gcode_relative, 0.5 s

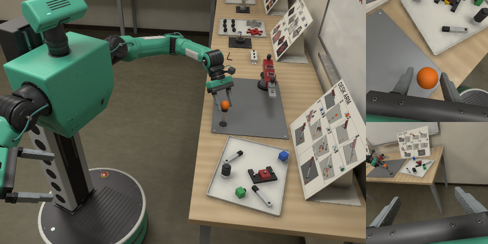R 404 -415 348, 62 65 -44, 67 -73 -12, 110. L 570 363 113, 46 -30 -83, -53 -85 1, 54. Base. Camera 930 -722 938, -36 69 -63, 88 47 1

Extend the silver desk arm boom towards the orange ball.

T2 G91 G1 X3.5 Y7.5 Z39.8 A0.0 B0.0 C0.8 S54.3
